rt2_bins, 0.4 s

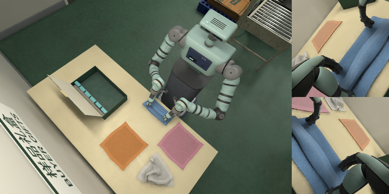R 477 -85 42, -17 -2 -99, 98 11 -17, 56, tips 13 4 105, 17 73 105, 3 73 105. L 484 91 42, -17 4 -98, -96 20 18, 55, tips 13 -5 105, 18 -74 106, 4 -73 106. Base. Camera 949 142 1257, -35 -22 -91, -65 75 7

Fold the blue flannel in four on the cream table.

0 131 128 128 128 129 128 114 128 131 128 128 125 128 128 124 128 131 127 128 129 129 128 111 128 125 128 128 132 128 128 131 128 128 128 128
